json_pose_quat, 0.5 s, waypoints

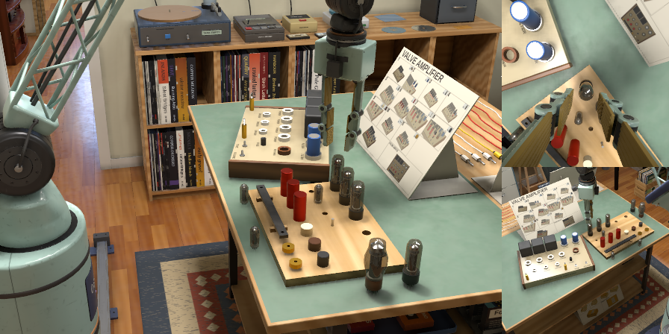R 754 93 162, 0 0 -100, 70 -71 -1, 44. Camera 233 -1270 809, 19 87 -45, 98 -22 0
{"arm": {"position": [0.754, 0.093, 0.162], "rotation": [0.002, -0.924, -0.381, 0.002], "gripper": 0.044}}

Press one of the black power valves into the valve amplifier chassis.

{"arm": {"position": [0.756, 0.093, 0.135], "rotation": [0.000, -0.924, -0.381, 0.002]}}
